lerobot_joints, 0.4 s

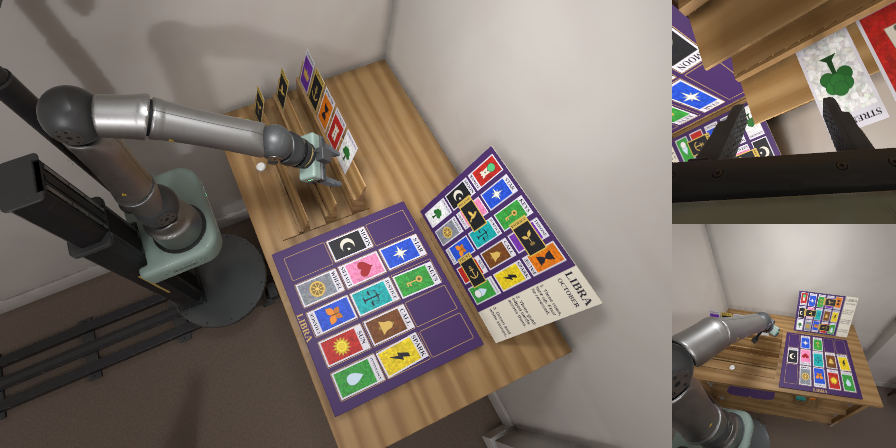R joints -17 -3 -34 123 14 24 -3, 509 -123 997, 60 -6 -79, 36 91 20, 72. Torso joints 391. Camera 301 -595 1860, 16 35 -92, 91 -41 0
{"j1.pos": -16.8, "j2.pos": -2.9, "j3.pos": -33.9, "j4.pos": 122.5, "j5.pos": 13.7, "j6.pos": 23.7, "j7.pos": -3.2, "grip.pos": 65, "t1.pos": 391.3}

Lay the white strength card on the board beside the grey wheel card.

{"j1.pos": -19.6, "j2.pos": -1.4, "j3.pos": -32.1, "j4.pos": 119.7, "j5.pos": 13.1, "j6.pos": 24.7, "j7.pos": -15.3, "grip.pos": 65, "t1.pos": 391.3}
